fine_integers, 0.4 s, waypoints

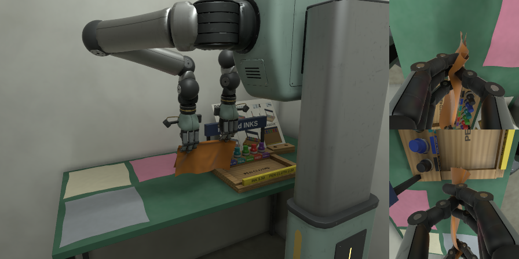R 348 33 192, 14 1 -99, -99 1 -14, 0, tips 0 -1 140, 23 -8 142, 0 9 150, -23 1 142. L 350 204 174, 15 0 -99, 99 -2 15, 0, tips 0 10 143, 23 1 144, 0 -6 149, -23 5 144. Base. Camera -478 554 490, 88 -41 -26, -43 -90 -3
34786,3346,19190,-21370,21525,-1410,0,0,-115,14005,2303,-757,14157,0,860,15000,-2303,92,14234,35045,20374,17400,21668,21256,1579,0,0,968,14314,2303,141,14364,0,-623,14881,-2303,539,14356,0,0,0

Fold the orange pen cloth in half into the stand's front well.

35147,-2184,19169,-21302,21444,-1615,0,0,811,13489,2303,-716,14114,0,-1060,14073,-2303,160,14237,35221,14786,17314,21562,21137,1800,0,0,84,13857,2303,161,14363,0,817,14253,-2303,662,14282,-15,12,0
